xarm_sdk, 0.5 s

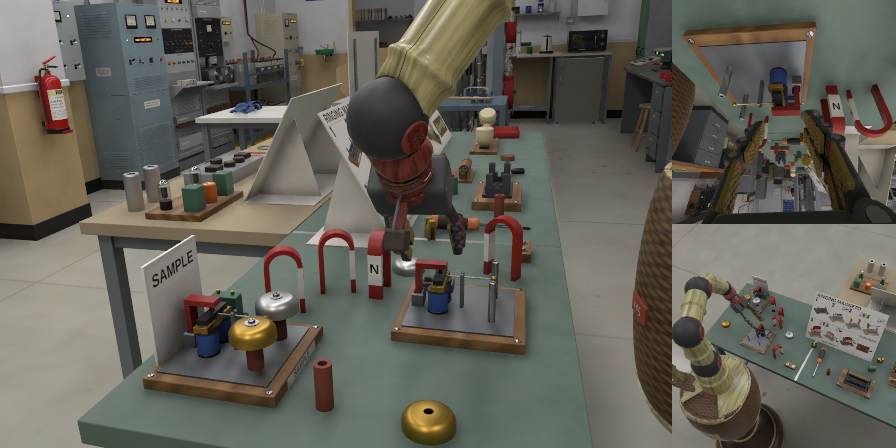R 483 20 121, -12 -69 -71, 99 -13 -4, 57. Base. Camera 444 798 400, 21 -93 -31, -98 -20 -5
arm.set_servo_cartesian([483.5, 20.4, 120.9, -176.5, 44.4, 84.9])
arm.set_gripper_position(370)
base.move(0.0, 0.0, 0.0)

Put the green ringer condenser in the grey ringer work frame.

arm.set_servo_cartesian([476.1, -104.8, 148.5, -152.0, 37.8, 77.6])
arm.set_gripper_position(399)
base.move(0.0, 0.2, 0.0)
